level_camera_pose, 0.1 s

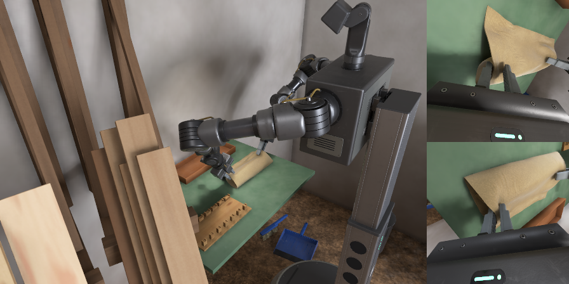R 198 920 1439, -39 82 -42, -56 -57 -60, 10. L 39 920 1259, 39 82 42, 56 -57 60, 24. Base. Camera 963, -2 51 86, 100 5 0
R550730610461582458444443440010 L510730565539582542556443560024 B500500500

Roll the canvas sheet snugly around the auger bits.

R550729611461582458444443440005 L509730564539582542556443560019
